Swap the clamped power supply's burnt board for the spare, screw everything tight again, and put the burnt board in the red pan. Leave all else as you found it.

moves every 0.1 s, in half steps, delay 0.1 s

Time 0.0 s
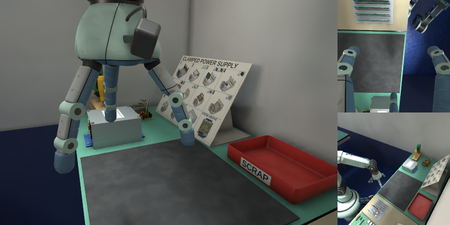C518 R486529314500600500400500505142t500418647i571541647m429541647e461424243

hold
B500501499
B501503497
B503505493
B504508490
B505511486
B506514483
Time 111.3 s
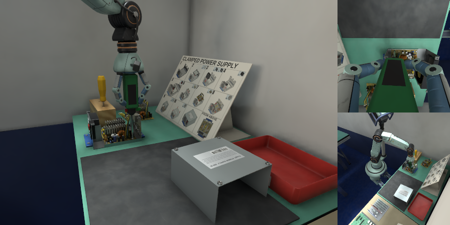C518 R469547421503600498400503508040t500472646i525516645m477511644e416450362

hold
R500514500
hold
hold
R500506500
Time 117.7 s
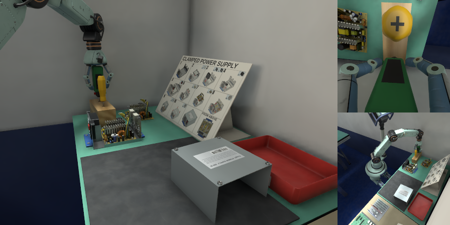C518 R423548484503600499400503498054t500465646i531518647m470517646e409468401

R498454500
R498428500
R500410498
R503406495498498500500
R508410485500496498500
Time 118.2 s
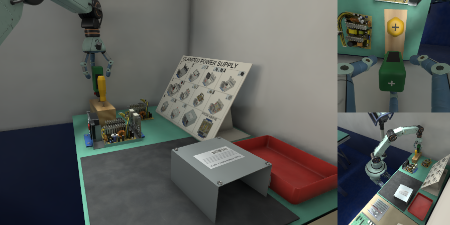C518 R422533484503600499400503498075t500454646i539522647m461523646e408466399

R520444460501492494500
R533474432504488491500
R541496413505486489500
R543504405505484487500
R545508404503482486500
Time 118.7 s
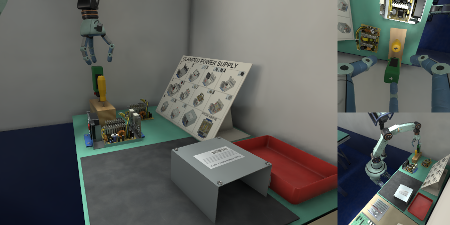C518 R429520471509600502401509490075t500454646i539523647m460523646e408456384

R547512406503482486500
R547526415504482484500
R548542421504482484500
R549558432502482484500
R549572442502484484500
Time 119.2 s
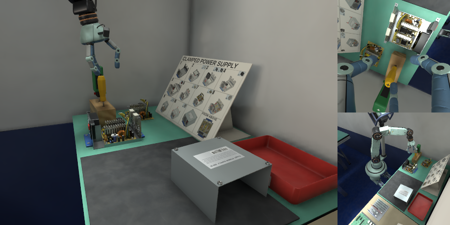C518 R443526446521597510406523474075t500454646i539523647m460523646e407446359

R544578455502484484500
R542578461501484486500
R531560472502490490500
R523544481502492492500
R511520490
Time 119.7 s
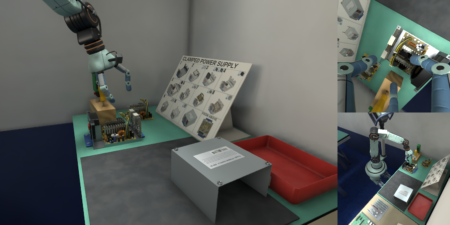C518 R455546434532594515415535461075t500454646i539523647m460523646e406445354

R503506497
hold
hold
R500522500
R500546500
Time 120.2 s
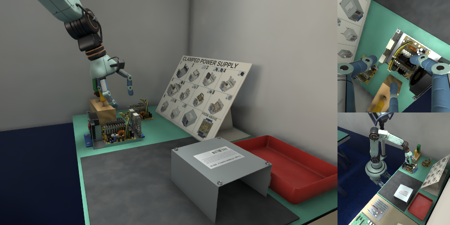C518 R456549433533593516416537460075t500454646i539523647m460523646e407445354

R502560500
R502562500
R500554500500500498500
R498546500
R498540500
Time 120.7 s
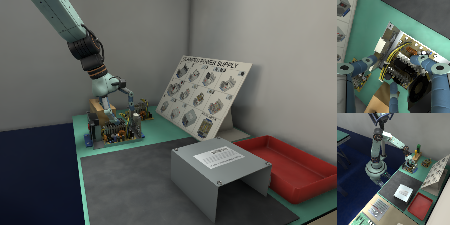C518 R456564433534593516417537460075t500454646i539523647m460523646e411448362

R500530500
R500518500
R500506500
Ri500501500
hold
Rt500505500i495499500m504498500
hold
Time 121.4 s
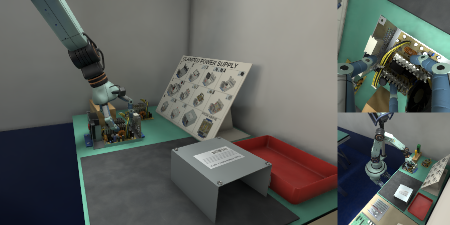C518 R456569433534593516416537460075t500454646i540522646m460522646e413450366

hold
Rt500505500i495498500m501500500
Rm500501500
Rt500504500i500501500
Rt500500501i499500500m501500500
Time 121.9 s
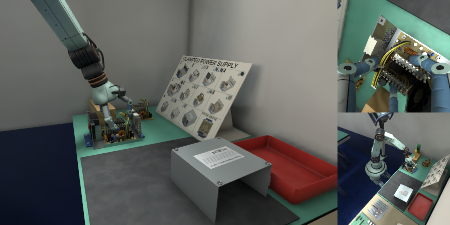C518 R456569433534593516416537460068t500461646i539522646m462521646e413450366

Rt500506499i491496499m509496499
Rt500512497i483491497m516491497
R502502500500500500500t500516495i478488494m521488494
R502500500m520489494
R502496500i480490495
R500490500
R500482500
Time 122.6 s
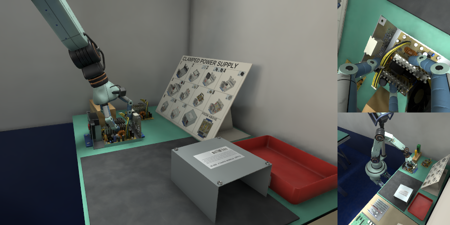C518 R456569433534593516416537460063t500464646i537520646m464520646e413450366

R500480500t500512496i480489494m520490494
R500486500
Rt500508498i478489494m521491494
hold
hold
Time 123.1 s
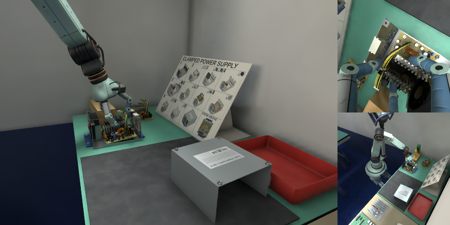C518 R456567433534593516416537460060t500468645i537520646m465519646e412449365

R500498500m522491494
R500502500i478490494
R500504500
R500506498m522492494
R500506498
